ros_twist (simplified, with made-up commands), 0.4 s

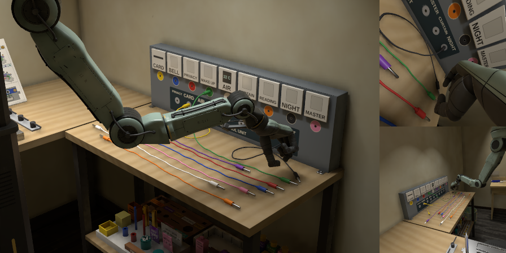R 683 -346 859, 4 -44 -90, 100 8 0, 12, tips 22 34 129, 23 79 130, 8 52 90, -13 48 80. Camera -502 -1263 1620, 60 70 -39, 76 -66 0

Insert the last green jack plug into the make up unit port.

twist: {linear: {x: 0.003, y: 0.002, z: -0.043}, angular: {x: -0.01, y: 0.02, z: 0.04}}
gripper: {position: 0.007}
thumb: {thumb_x: 0.000, thumb_y: 0.012, thumb_z: -0.005}
index: {index_x: 0.001, index_y: -0.011, index_z: -0.005}
middle: {middle_x: 0.000, middle_y: 0.000, middle_z: -0.004}
ring: {ring_x: 0.000, ring_y: 0.001, ring_z: -0.003}
